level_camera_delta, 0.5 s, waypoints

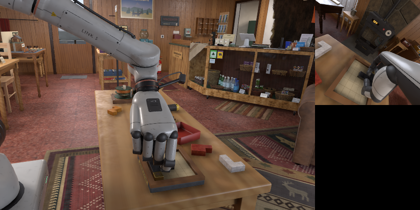R 18 334 519, 0 100 3, 25 3 -97, 5, tips 24 47 155, 25 84 157, 9 64 89, -14 61 80, -31 59 72. Base. Camera 361, 1 31 95, 100 -3 0

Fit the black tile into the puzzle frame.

R499502500500500500504t500497500i500503500m500500500r500500500l501500501 B500500500
